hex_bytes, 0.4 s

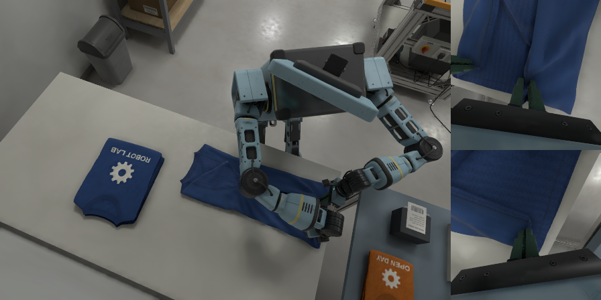R 407 1138 149, -1 100 -4, 99 1 11, 3. L 467 1128 286, -32 94 -14, 35 25 90, 11. Base. Camera 1159, 3 91 42, 100 -4 0

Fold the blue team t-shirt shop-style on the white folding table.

800800800800800800F1A80D7A8801800800800CD8800800800
